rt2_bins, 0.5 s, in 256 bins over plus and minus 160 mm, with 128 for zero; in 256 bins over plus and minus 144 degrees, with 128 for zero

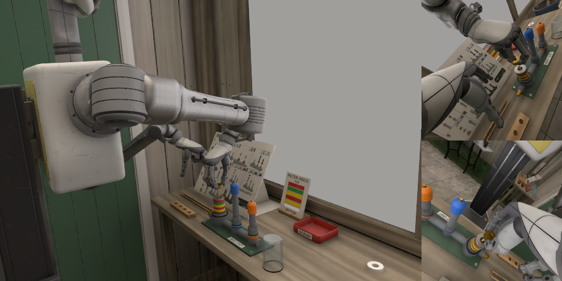R 521 113 164, 0 0 -100, -100 -7 0, 21, tips 15 31 134, 26 68 135, 7 69 135, -11 47 60. L 505 245 179, 4 -3 -100, -86 50 -5, 98, tips 9 6 134, 26 -108 136, 6 -109 136, -11 -44 71. Base. Camera -111 -901 585, 50 84 -21, 85 -53 -7

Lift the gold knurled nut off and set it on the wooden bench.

0 171 85 102 128 128 106 240 128 128 128 128 128 128 128 128 128 128 128 128 131 98 123 128 128 128 43 128 124 129 128 133 128 128 133 128 128 128 128 128 128 128
